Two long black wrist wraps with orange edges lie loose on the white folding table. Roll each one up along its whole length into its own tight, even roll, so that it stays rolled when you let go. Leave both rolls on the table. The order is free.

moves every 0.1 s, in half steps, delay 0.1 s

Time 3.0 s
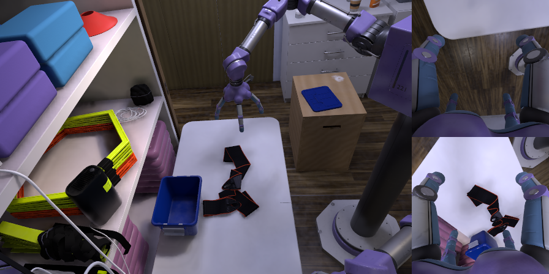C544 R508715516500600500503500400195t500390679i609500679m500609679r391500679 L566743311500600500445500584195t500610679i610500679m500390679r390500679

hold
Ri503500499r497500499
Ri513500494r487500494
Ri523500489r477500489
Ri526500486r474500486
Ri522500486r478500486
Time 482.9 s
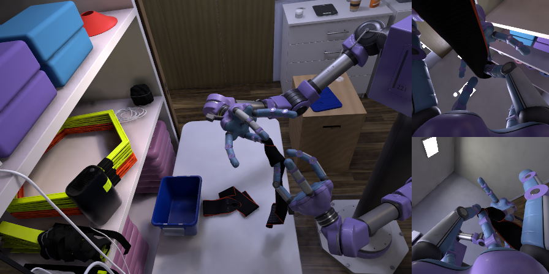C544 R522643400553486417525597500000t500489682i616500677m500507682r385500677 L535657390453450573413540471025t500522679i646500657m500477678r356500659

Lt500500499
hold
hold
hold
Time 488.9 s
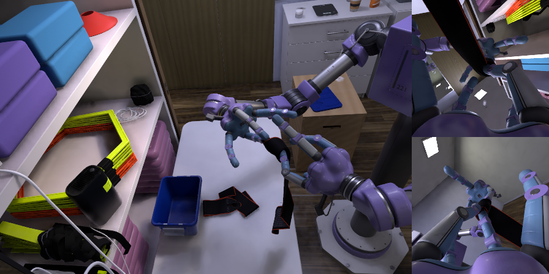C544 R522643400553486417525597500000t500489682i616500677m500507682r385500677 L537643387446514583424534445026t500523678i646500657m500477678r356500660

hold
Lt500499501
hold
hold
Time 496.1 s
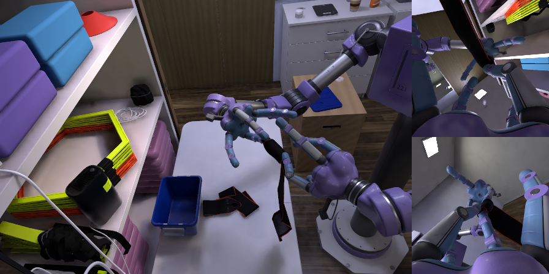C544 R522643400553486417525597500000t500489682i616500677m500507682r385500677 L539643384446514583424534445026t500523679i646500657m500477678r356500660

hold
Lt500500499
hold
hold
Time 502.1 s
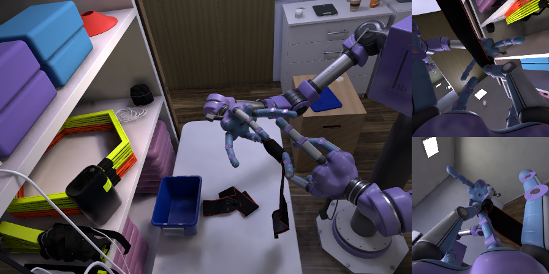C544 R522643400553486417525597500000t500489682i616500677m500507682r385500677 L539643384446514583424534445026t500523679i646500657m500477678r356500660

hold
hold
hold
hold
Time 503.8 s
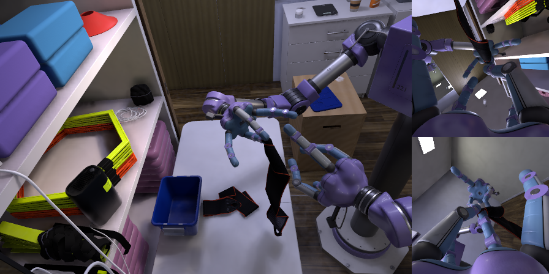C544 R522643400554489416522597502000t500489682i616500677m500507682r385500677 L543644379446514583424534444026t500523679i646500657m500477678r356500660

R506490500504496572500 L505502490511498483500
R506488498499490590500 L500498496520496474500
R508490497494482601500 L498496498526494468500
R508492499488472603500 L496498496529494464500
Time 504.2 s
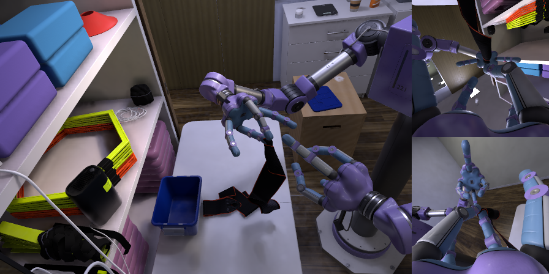C544 R523643400553523419464593503000t500489682i616500677m500507682r385500677 L544645376446512583431550447026t500523679i646500657m500477678r356500660

R506496500482464600500 L496498496529494464500
R504498502473458594500 L494500496529496464500
R502500502465454587500 L494500496529496464500
R500502502460452577500 L494500496527496466500
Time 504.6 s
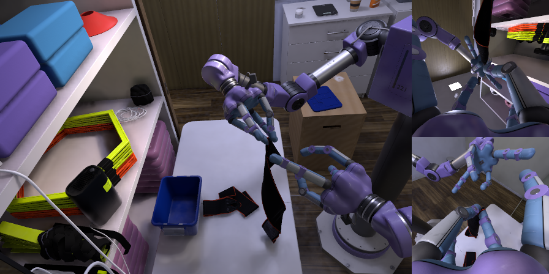C544 R524643400548547426414544473000t500489682i616500677m500507682r385500677 L543644375446510583451577459026t500523679i646500657m500477678r356500660

R500506502457452572500 L494500496528496468500
R498506502457452568500 L494502494528496468500
R498506502455454566500 L494504494525498466500
R498506502455458562500 L494504494524498468500
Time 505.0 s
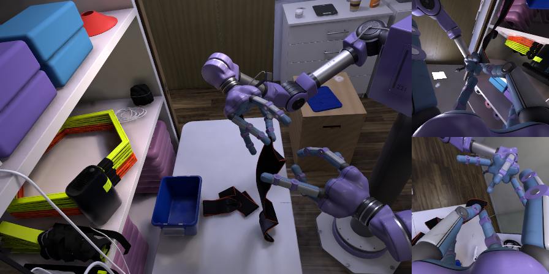C544 R524644401547550427419492442000t500489682i616500677m501507682r385500677 L542644375445506583470592473026t500523679i646500657m500477678r356500660

R496508502454464552500 L496502496522498474500
R496506502453468544500 L496502498520498476500
R496506500451472540500 L496502496518498476500
R496508500449476536500 L496502496518498478500
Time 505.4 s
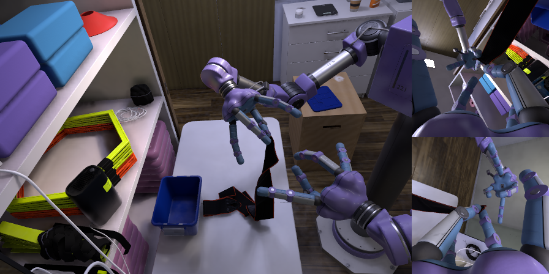C544 R523645401549544425450443434000t500489682i616500677m501507682r385500677 L541645374445504584491599489026t500523679i646500657m500477678r356500660

R496508500447480534500 L496504496516500479500
R496510498445482534500 L496504496516500479500
R496508498441484537500 L494504496518500478500
R496508498439486541500 L496506496520498476500
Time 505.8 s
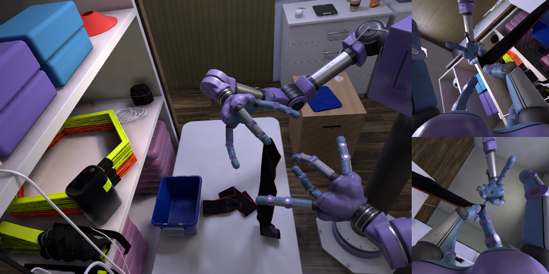C544 R523646400552524418483409462000t500488682i616500677m501506682r385500677 L540645373445502584510599504026t500523679i646500657m500477678r356500660

R496508498439490543500 L496506496518500476500
R498506496437494543500 L496504496515500481500
R498506496437496543500 L496502498511500485500
R498506496441500543500 L498502500507500489500
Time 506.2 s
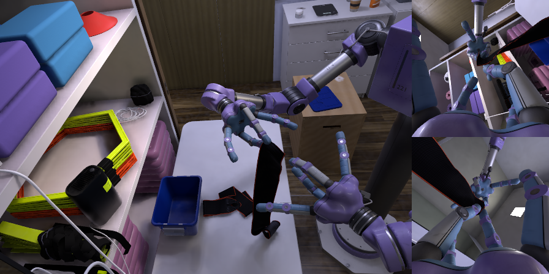C544 R522647400554503416515401506000t500488682i616500677m502506682r385500677 L539647372445501584525595516026t500523679i646500657m500477678r356500660

R498502496449502542500 L500502500504500496500
R498502498464504533500
R498500498480502522500
R500498500491502511500
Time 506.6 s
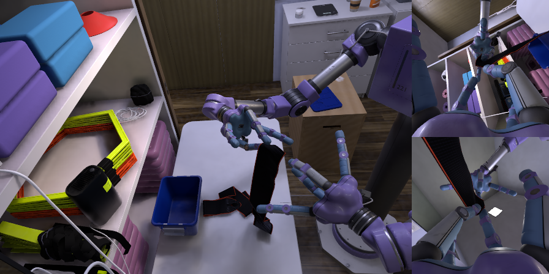C544 R522647399554491416541416535000t500488682i616500677m502506682r385500677 L539647372445500584528594518026t500523679i646500657m500477678r356500660

hold
hold
hold
hold
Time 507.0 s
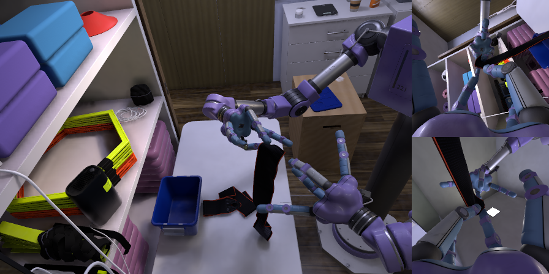C544 R522647399554490416543418537000t500488682i616500677m502506682r385500677 L539647372445500584528594518026t500523679i646500657m500477678r356500660

hold
R500500500500498502500
hold
hold
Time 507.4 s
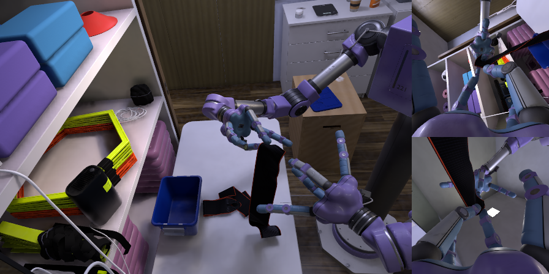C544 R522647399554491416543418537000t500488682i616500677m502506682r385500677 L539647372445500584528594518026t500523679i646500657m500477678r356500660

R500500500
hold
hold
hold
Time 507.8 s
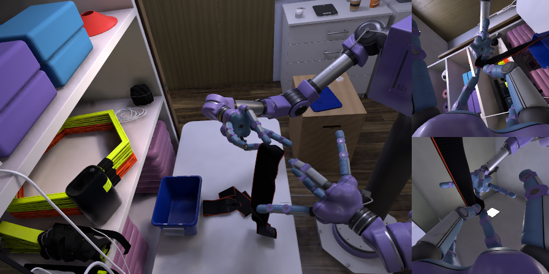C544 R522647399554491417544418537000t500488682i616500677m502506682r385500677 L539647372445500584528594518026t500523679i646500657m500477678r356500660

hold
hold
hold
hold
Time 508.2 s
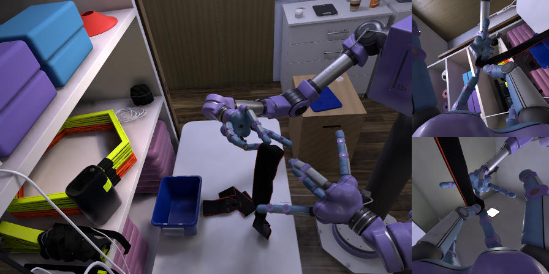C544 R522647399554491417544418537000t500488682i616500677m502506682r385500677 L539647372445500584528594518026t500523679i646500657m500477678r356500660

hold
hold
hold
hold
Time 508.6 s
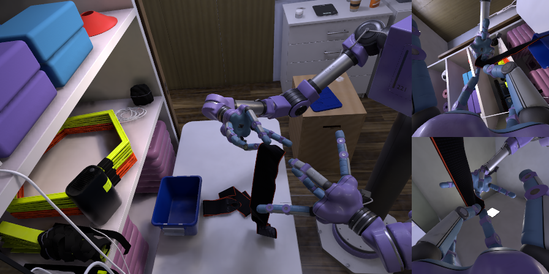C544 R522647399554491417544418537000t500488682i616500677m502506682r385500677 L539647372445500584528594518026t500523679i646500657m500477678r356500660

hold
hold
hold
hold
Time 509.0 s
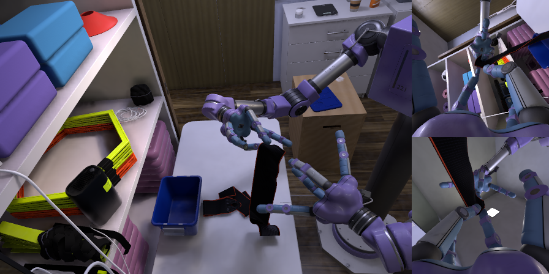C544 R522647399554491417544418537000t500488682i616500677m502506682r385500677 L539647372445500584528594518026t500523679i646500657m500477678r356500660

hold
hold
hold
hold
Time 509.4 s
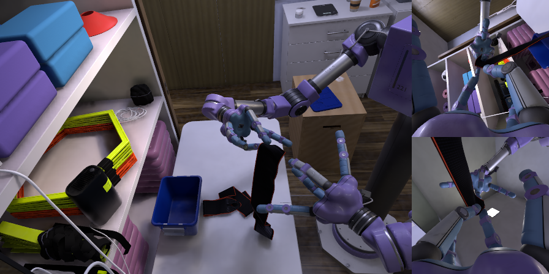C544 R522647399554491417544418537000t500488682i616500677m502506682r385500677 L539647372445500584528594518026t500523679i646500657m500477678r356500660

hold
hold
hold
hold
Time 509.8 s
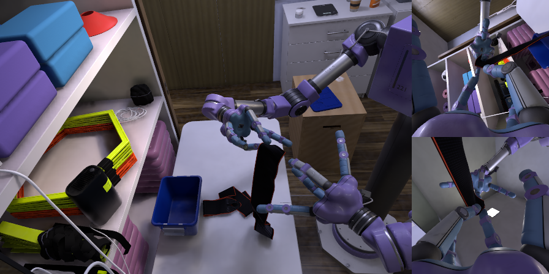C544 R522647399554491417544418537000t500488682i616500677m502506682r385500677 L539647372445500584528594518026t500523679i646500657m500477678r356500660

hold
hold
hold
hold
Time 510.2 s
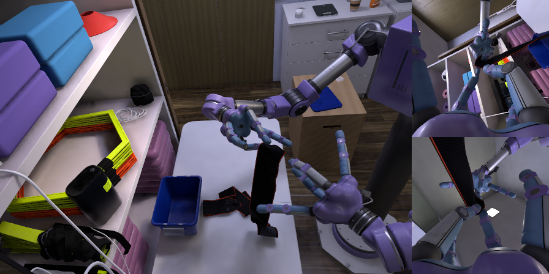C544 R522647399554491417544418537000t500488682i616500677m502506682r385500677 L539647372445500584528594518026t500523679i646500657m500477678r356500660

hold
hold
hold
hold
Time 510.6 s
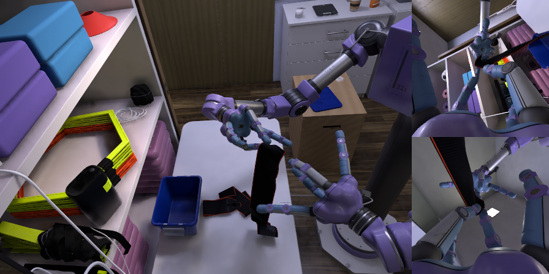C544 R522647399554491417544418537000t500488682i616500677m502506682r385500677 L539647372445500584528594518026t500523679i646500657m500477678r356500660

hold
hold
hold
hold
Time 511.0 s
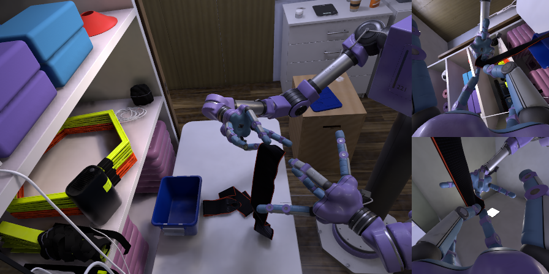C544 R522647399554491417544418537000t500488682i616500677m502506682r385500677 L539647372445500584528594518026t500523679i646500657m500477678r356500660

hold
hold
hold
hold
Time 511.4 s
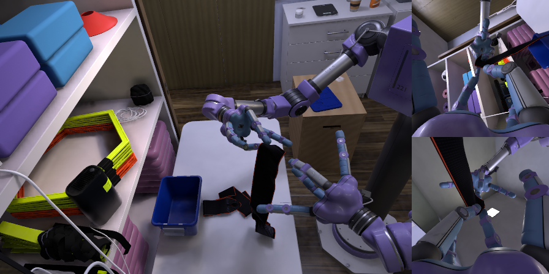C544 R522647399554491417544418537000t500488682i616500677m502506682r385500677 L539647372445500584528594518026t500523679i646500657m500477678r356500660

hold
hold
hold
hold
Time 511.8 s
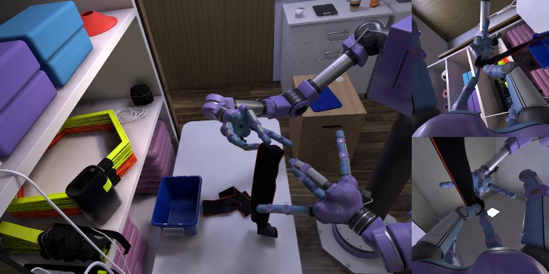C544 R522647399554491417544418537000t500488682i616500677m502506682r385500677 L539647372445500584528594518026t500523679i646500657m500477678r356500660

hold
hold
hold
hold
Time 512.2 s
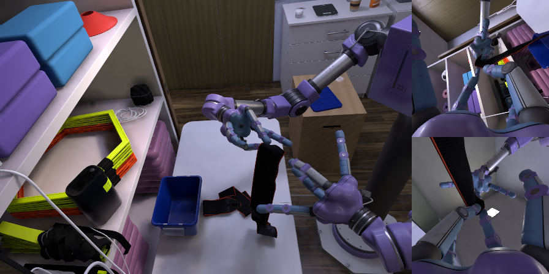C544 R522647399554491417544418537000t500488682i616500677m502506682r385500677 L539647372445500584528594518026t500523679i646500657m500477678r356500660

hold
hold
hold
hold
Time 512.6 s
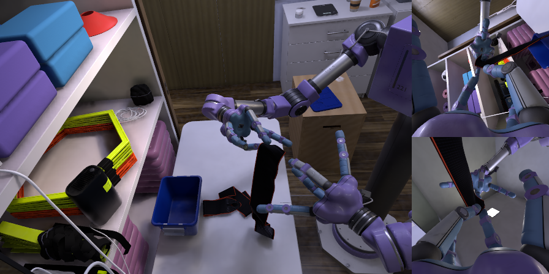C544 R522647399554491417544418537000t500488682i616500677m502506682r385500677 L539647372445500584528594518026t500523679i646500657m500477678r356500660

hold
hold
hold
hold
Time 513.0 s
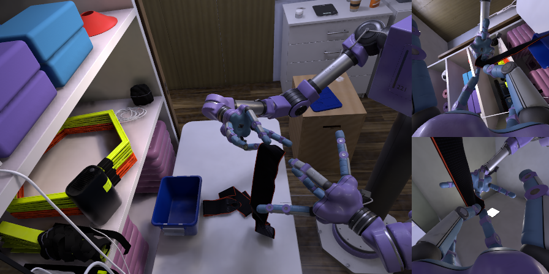C544 R522647399554491417544418537000t500488682i616500677m502506682r385500677 L539647372445500584528594518026t500523679i646500657m500477678r356500660

hold
hold
hold
hold
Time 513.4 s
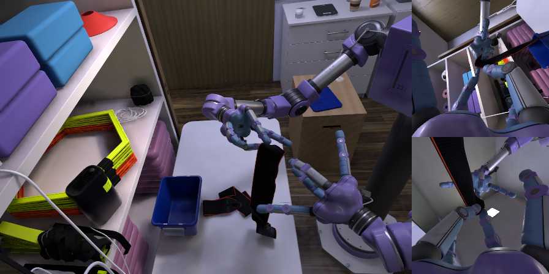C544 R522647399554491417544418537000t500488682i616500677m502506682r385500677 L539647372445500584528594518026t500523679i646500657m500477678r356500660

hold
hold
hold
hold
hold
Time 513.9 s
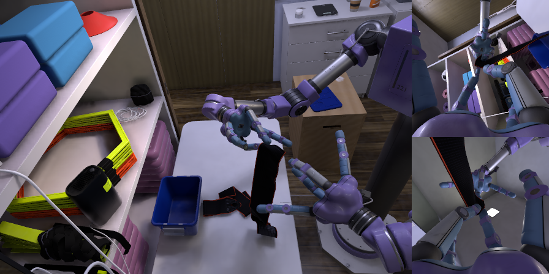C544 R522647399554491417544418537000t500488682i616500677m502506682r385500677 L539647372445500584528594518026t500523679i646500657m500477678r356500660

hold
hold
hold
hold
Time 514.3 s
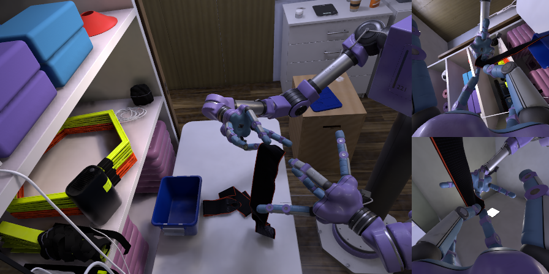C544 R522647399554491417544418537000t500488682i616500677m502506682r385500677 L539647372445500584528594518026t500523679i646500657m500477678r356500660

hold
hold
hold
L500500500498500502500
L498500500487500519500
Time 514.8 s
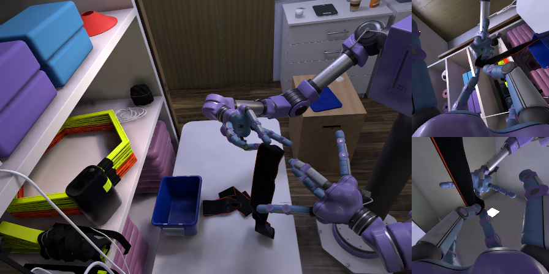C544 R522647399554491417544418537000t500488682i616500677m502506682r385500677 L539647372445500584528594518026t500523679i646500657m500477678r356500660

L498498502473500538500
L498498504459500559500
L498498506450500574500
L496500506444502581500
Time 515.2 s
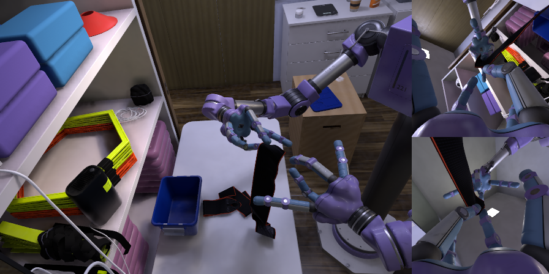C544 R522647399554491417544418537000t500488682i616500677m502506682r385500677 L538646373445501584495600495026t500523679i646500657m500477678r356500660

L496500506444502581500
L496498506444502581500
L498500506444502581500
L498500506444502583500
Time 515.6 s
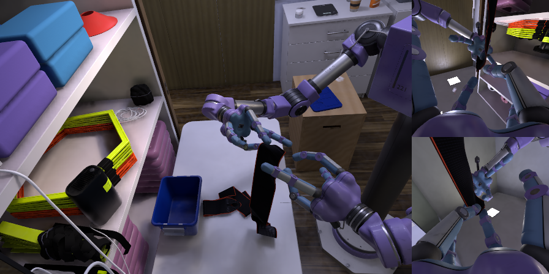C544 R522647399554491417544418537000t500488682i616500677m502506682r385500677 L538646374446503584441570460026t500523679i646500657m500477678r356500660

L498500506444502583500
L496500506444502581500
L496498506444504581500
L496498506442504581500
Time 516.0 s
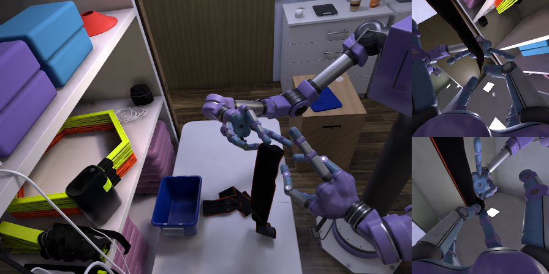C544 R522647399554491417544418537000t500488682i616500677m502506682r385500677 L537646375445504584416504445026t500523679i646500657m500477678r356500660

L498498504448504574500
L498498504459504559500
L498500502473502540500
hold
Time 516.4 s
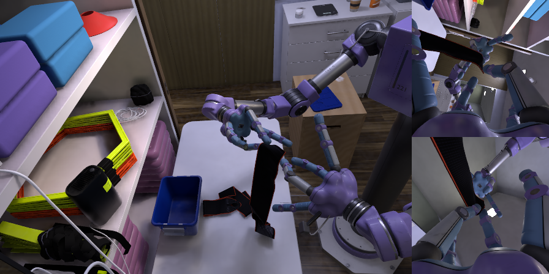C544 R522647399554491417544418537000t500488682i616500677m502506682r385500677 L537646376446506584428447457026t500523679i646500657m500477678r356500660

hold
hold
L500500502500500500500
hold
L500500500
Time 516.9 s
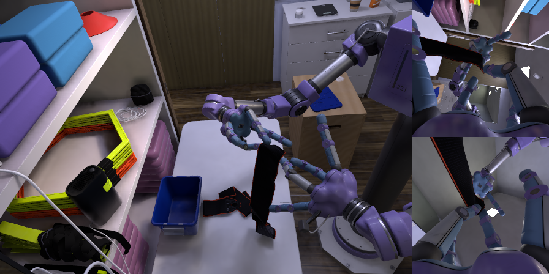C544 R522647399554491417544418537000t500488682i616500677m502506682r385500677 L537646376445505584430442458026t500523679i646500657m500477678r356500660

hold
hold
hold
hold
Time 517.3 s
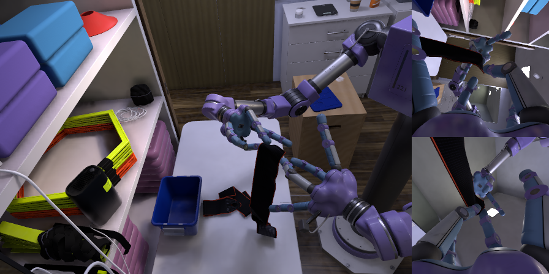C544 R522647399554491417544418537000t500488682i616500677m502506682r385500677 L537646376445505584430442458026t500523679i646500657m500477678r356500660

hold
L489500515
L478500528
L476500532
L484500523
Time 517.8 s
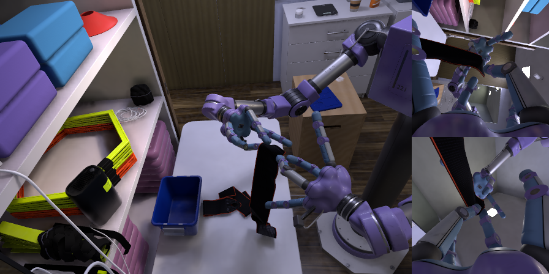C544 R522647399554491417544418537000t500488682i616500677m502506682r385500677 L534646379445505584430442458026t500523679i646500657m500477678r356500660

L489500517
L493500511t500495500m500504500r498500498
hold
L502500498t500495500m500504500
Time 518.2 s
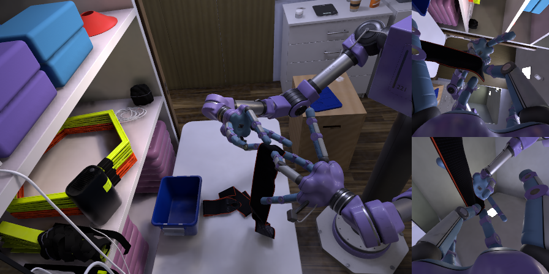C544 R522647399554491417544418537000t500488682i616500677m502506682r385500677 L532646383445505584430442458022t500520679i646500657m500479679r357500660

Lt500495500m500504500r497500497
L502500496t500495500m500504500
L502500498t500495500m500504500
L502500498t500495500m500505500
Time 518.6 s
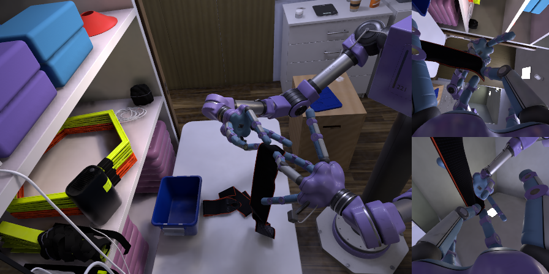C544 R522647399554491417544418537000t500488682i616500677m502506682r385500677 L532646383445505584430442458011t500514679i646500657m500483679r358500661

L502500498t500495500m500505500
Lt500495500m500505500
Lt500494500m500505500
Lt500494500m500506500
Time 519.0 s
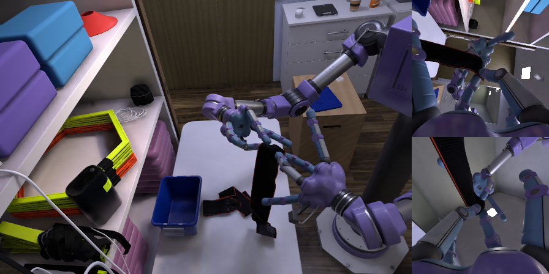C544 R522647399554491417544418537000t500488682i616500677m502506682r385500677 L532646382445505584430442458001t500509680i646500657m500488679r358500661

Lt500493500m500508500
Lm500509500
Lt500490496i498500501m500510494r497500497
Lt500486493i493500506m500515490r501500500
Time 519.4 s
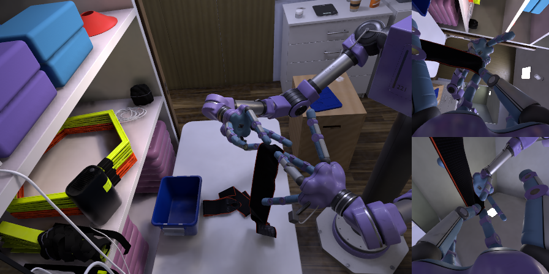C544 R522647399554491417544418537000t500488682i616500677m502506682r385500677 L532646382445505584430442458000t500508683i646500657m500489683r358500661

Lt500485492i492500506m500517488r505500504
Li492500506r507500505
Lt500488494i492500506m500519489r506500504
Li492500505r503500502
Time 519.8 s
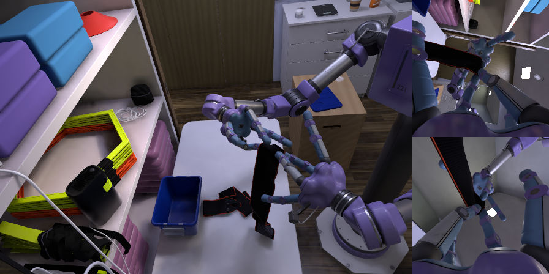C544 R522647399554491417544418537000t500488682i616500677m502506682r385500677 L532646382445505584430442458000t500505681i637500664m500487683r368500669

Li492500505r499500500
Li492500505r498500498
Li492500505
Li492500504r502500501
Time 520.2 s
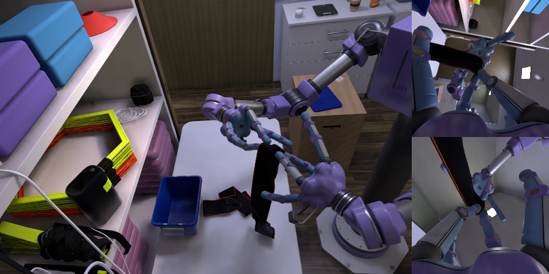C544 R522647399554491417544418537000t500488682i616500677m502506682r385500677 L532646382445505584430442458000t500505681i628500670m500486683r372500671

Li492500504r507500504
Li493500504
hold
Li496500502r503500502
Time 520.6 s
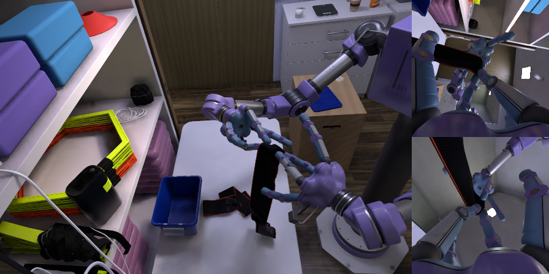C544 R522647399554491417544418537000t500488682i616500677m502506682r385500677 L532646382445505584430442458000t500505681i619500675m500486683r377500674

Lr503500501
Lr502500501
Lr501500500
Lr502500501
hold
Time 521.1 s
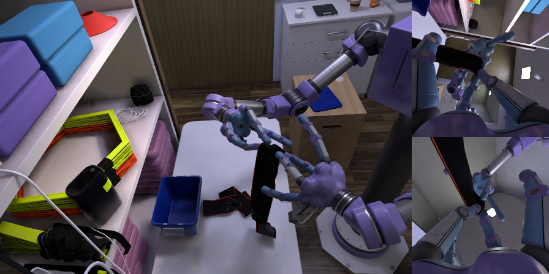C544 R522647399554491417544418537000t500488682i616500677m502506682r385500677 L532646382445505584430442458000t500505681i615500677m500486683r381500676

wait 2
Lr501500500
Rt500515492i501500500m498484492r499500499
Rt500507494i511500495m498493496r489500495 Lr501500500
Rt500495497i520500489m498508499r483500491 Lr501500500
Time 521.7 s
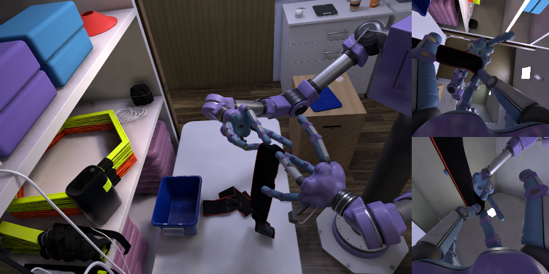C544 R522647399554491417544418537000t500488682i616500677m502506682r384500677 L532646382445505584430442458000t500505681i615500677m500486683r383500677

Rt500489498i519500488m498517499r478500487
Rt500487500i516500489m498520497r481500487
Rt500492499i514500489r485500489
Rt500499499m500507499r491500493
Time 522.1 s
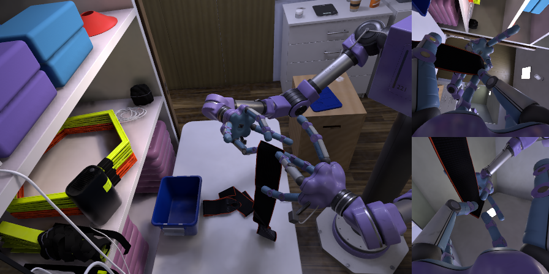C544 R522647399554491417544418537024t500476681i638500664m500520679r360500663 L532646382445505584430442458000t500505681i615500677m500486683r384500677

Rm500501500
hold
R498500504
R495500508
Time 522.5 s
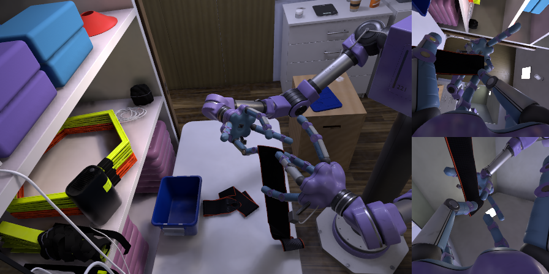C544 R522647399554491417544418537027t500477679i646500658m500523679r355500658 L532646382445505584430442458000t500505681i615500677m500486683r384500677

R487500517
R482500525 L500500500502500498500
R480500530 L500500500505500492500
R484500527498500504500 L500498500511498483500
